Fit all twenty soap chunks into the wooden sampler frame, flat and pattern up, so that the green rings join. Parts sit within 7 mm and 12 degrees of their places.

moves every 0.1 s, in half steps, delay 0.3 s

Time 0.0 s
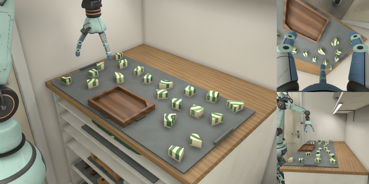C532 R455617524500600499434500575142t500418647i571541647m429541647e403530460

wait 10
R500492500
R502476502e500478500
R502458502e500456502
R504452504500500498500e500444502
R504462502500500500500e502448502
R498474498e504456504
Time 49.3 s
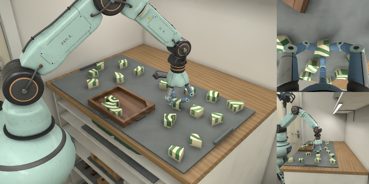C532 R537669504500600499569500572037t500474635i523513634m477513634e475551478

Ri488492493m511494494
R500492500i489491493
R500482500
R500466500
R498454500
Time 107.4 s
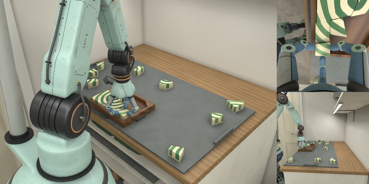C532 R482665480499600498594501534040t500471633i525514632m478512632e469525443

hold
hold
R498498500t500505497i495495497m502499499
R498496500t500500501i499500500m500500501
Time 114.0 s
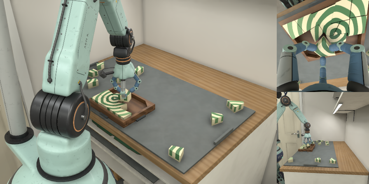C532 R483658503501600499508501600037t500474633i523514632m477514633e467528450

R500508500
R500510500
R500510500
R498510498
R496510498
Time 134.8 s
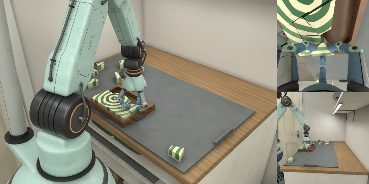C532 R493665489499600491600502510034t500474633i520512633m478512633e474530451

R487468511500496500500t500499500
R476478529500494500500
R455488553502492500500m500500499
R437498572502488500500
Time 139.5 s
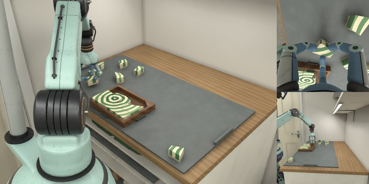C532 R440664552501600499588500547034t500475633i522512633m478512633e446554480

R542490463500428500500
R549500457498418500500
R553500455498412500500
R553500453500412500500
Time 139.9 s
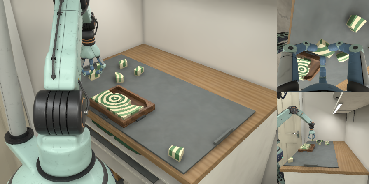C532 R444655548501600500572499570034t500475633i522512633m478512633e448547475

R553500453500410500500
R551500453500412498500
R553500455498412498500
R553500455498414498500
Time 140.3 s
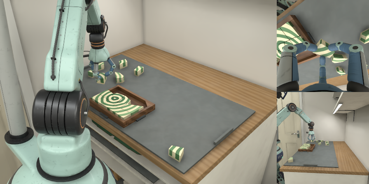C532 R456656538500600500514500599034t500475633i522512633m478512633e454541469

R547502459498420500500
R534508470498440500500
R521514481500462498500i487496493m513495493
R509512491500482498500
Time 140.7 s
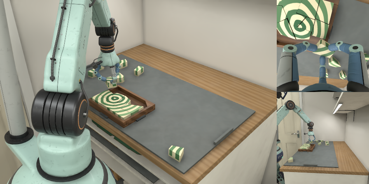C532 R467656528500600500451500587034t500475633i522512633m478512633e459536463

hold
R500500500
hold
hold
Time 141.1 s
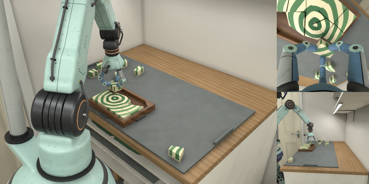C532 R471658524500600500431500572034t500475632i522512633m478512633e462535461

R498500502500504502500
R498502502502508502500
R498504502
R500506500t500506497i486497493
R500508500
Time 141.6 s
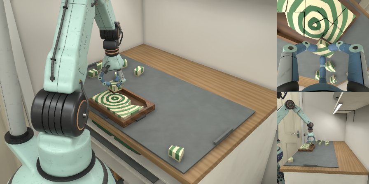C532 R471658524500600500432500574034t500476632i522512633m478512633e462535462

R500510500
R500510498
R502510498
R502510498
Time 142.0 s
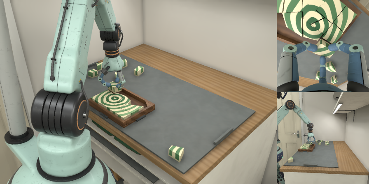C532 R471659524500600500434499575034t500476632i522512633m478512634e462536462

R502510500
R500510500
R500510500
R498510500
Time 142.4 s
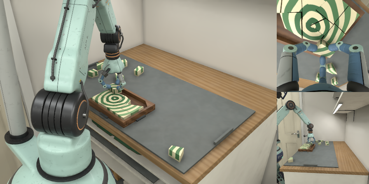C532 R471662524500600500434499575034t500476632i522512633m478512634e463537463

R498510500
R498510500
R496510500
hold
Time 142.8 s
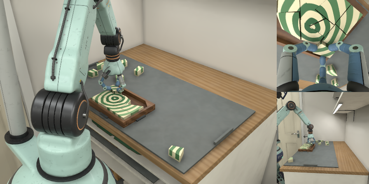C532 R471664524500600500434499575034t500476632i522512633m478512634e463538464

hold
R500500500
hold
Rt500504498i488496493m512496493
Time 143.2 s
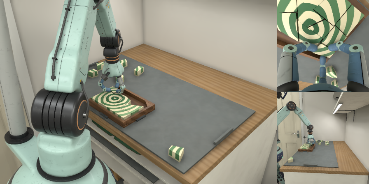C532 R470666524500600500434499575034t500476632i522512633m478512634e463538465

Rt500502499i495499497m505498497
R500498500t500499500i501500500m499500500
R500492500t500497500i503502500m497501500
R500488500t500495500i505503500m495503500
R500476500t500494500i505503500
R502466500t500496500m497503499
R514466503
R530476508500502500500
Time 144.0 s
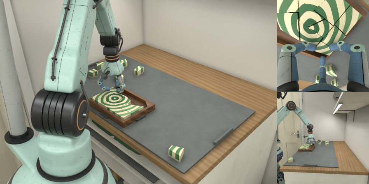C532 R470664524500600500434499575041t500472632i525514633m475514634e462538465

R557488518498506500500i500500499
R584494529498508500500
R600500532500508500500
R610500535500510500500
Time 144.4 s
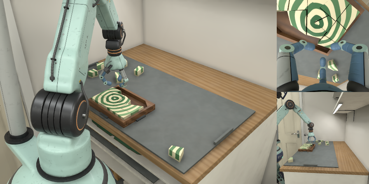C532 R475657525500600501434499575046t500469632i527515633m473516633e463535462

R612500533500510498500
R610502533500510498500
R608500535500510498500m501500500
R610500535500510498500
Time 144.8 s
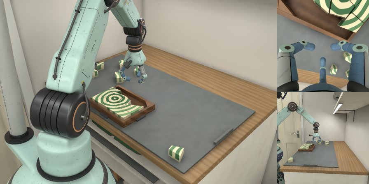C532 R497657532499600500440500580046t500469632i527515632m473516633e473542466

R608500535500510498500
R600502532500508498500
R579508525502506498500
R551514515502504498500
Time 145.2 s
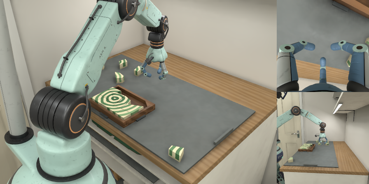C532 R521657540499600499446501584046t500469632i527515632m473516633e484553470

R526510508
R508504502
hold
hold
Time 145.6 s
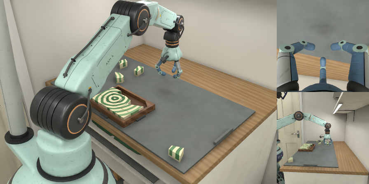C532 R536659544500600499450501586046t500469632i527515632m474516633e493567474

B500501500
B500504500
R500500502 B500509500
B500514500
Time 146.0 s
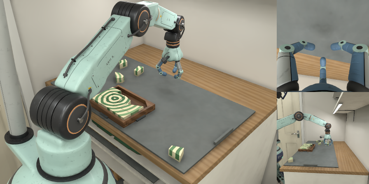C532 R536659544500600500450500586046t500469632i527515632m474516633e493568475

B500519500
B500523500
B500528500
B500531500
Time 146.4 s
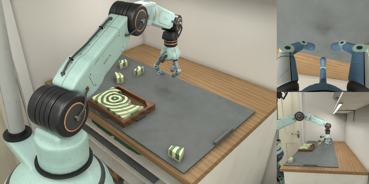C532 R533659548500600500450500586046t500469632i527515632m474516633e491568477

B500534499
B500535499
B500536500
B500536500
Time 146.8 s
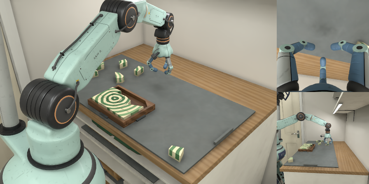C532 R525659557500600500450500586046t500469632i527515632m474516633e483568486

B500536500
B500535500
B500533500
B500530499
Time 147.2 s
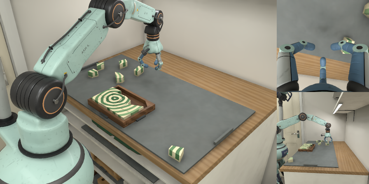C532 R514659568500600500450501586046t500469632i527515632m474516633e472568497

B500527499
B500524500
B500519500
B500514500
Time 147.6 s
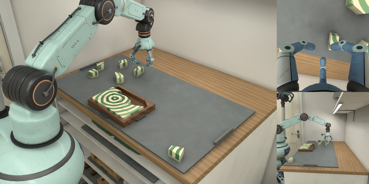C532 R505659578500600500450501586046t500469632i527515632m474516633e462568508

B500508500
hold
hold
hold
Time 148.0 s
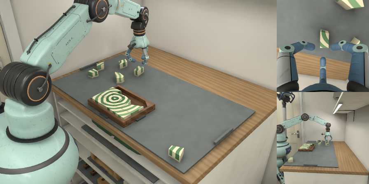C532 R499659584500600499450501586046t500469632i527515632m474516633e456568514

hold
hold
R498512502
R496524502
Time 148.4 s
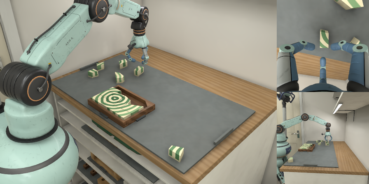C532 R499659584500600500450500586046t500469632i527515632m474516633e456568514

R494534504
R496538504
R498534502
R500522500
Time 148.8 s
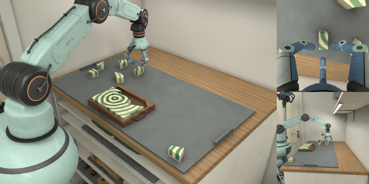C532 R499663584500600499450501586046t500469632i527515632m474516633e456569515

R500510500
hold
hold
hold
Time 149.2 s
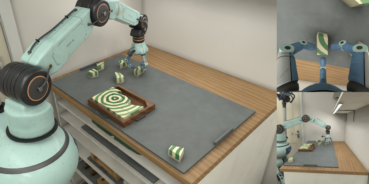C532 R498669585500600500450501586046t500469632i527515632m474516633e456572516

Rt500510500i490494500m510494500
hold
Rt500511500i490494500m510494500
Rt500500499i499500498m501499498
R500502500t500503496i495497495m503498496
Rt500506495i492495493m506496494
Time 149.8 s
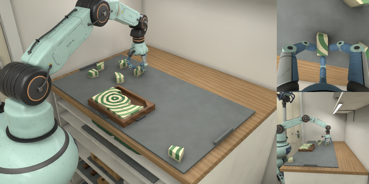C532 R498669585500600500450500586032t500476633i521512633m480512633e456572516

Ri493495495m506497496
Rt500508497i492494496m506496497
R500492500t500506497i494495497m504497499
R500482500
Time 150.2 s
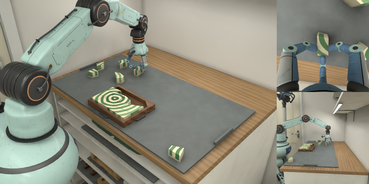C532 R498669585500600500450500586031t500476632i520512632m481511631e456572516

R500466500i494494496
R498452498
R493448486500490500500
R484450467500476500500
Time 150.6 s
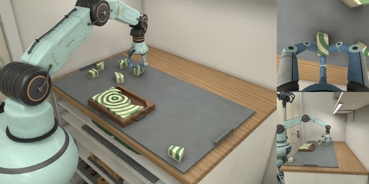C532 R498667585500600500450500586030t500476633i520512632m482511632e456572516

R472470440500456500500
R461488415500440500500t500507497i494493496
R454498401498428500500t500507496m504497497
R452500399498426500500t500508496i493492495m505496497
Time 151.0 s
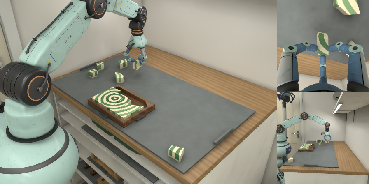C532 R497657581500600500443500582030t500476633i520512632m482511632e454562512

R452500397498424500500t500509495i492491494m506496496
R450500395498424502500
R452500399498426502500
R458502409498432500500m505496497
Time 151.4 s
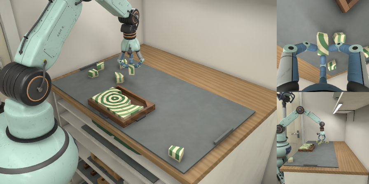C532 R487656561501600501410500544030t500476633i520512632m482511632e449544500

R466508430498448500500
R481514457498468500500
R491512479498484500500
hold
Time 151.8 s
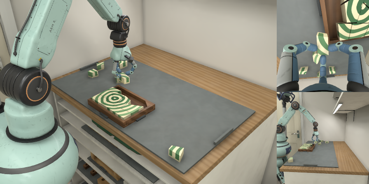C532 R477656539500600501401500489030t500476633i520512632m483511632e443531488

R500502500498500502500
hold
R500500500
hold
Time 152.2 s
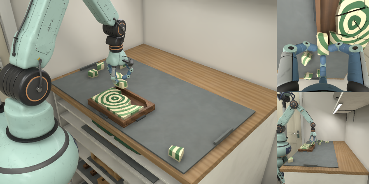C532 R474658534500600500403500475030t500476633i520512632m483511632e442529486

R496500498498500498500t500510494i492490494m504496498
R494502496498502498500
R496504498
R498506498
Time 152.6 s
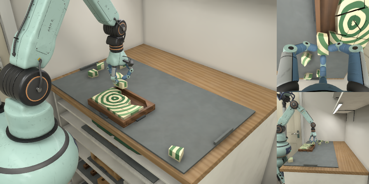C532 R474658533499600499403499475030t500476633i520512632m483511632e442530486

R500508500
R500510500
R500508500
R500506500
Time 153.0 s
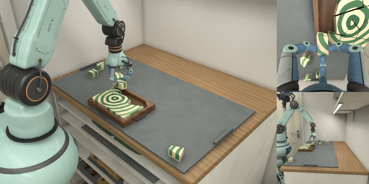C532 R473659533500600499403500476030t500476633i520512633m483511632e442530486

R498504496m503497498
R496504494
R498504496
R500504500
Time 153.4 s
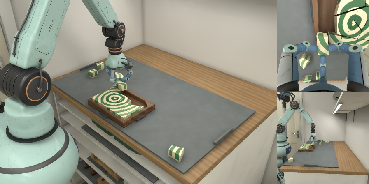C532 R473660533500600499403500476030t500476633i520512633m483511632e442531487

R500506500
R500508500
R500510500i492489493m502497499
R500510500
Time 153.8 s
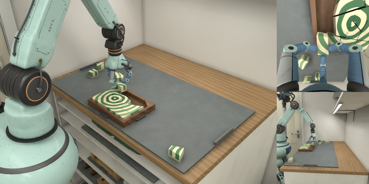C532 R473661532500600499403500476030t500476633i520512633m483511632e443531487

R500508500
R500508502
R500510502
R500510502
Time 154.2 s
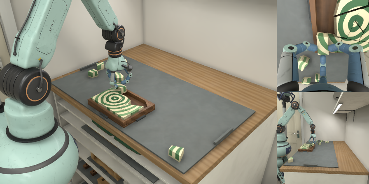C532 R473663532500600499403500476030t500476633i521512633m483510632e443532488

hold
hold
R500500500
hold
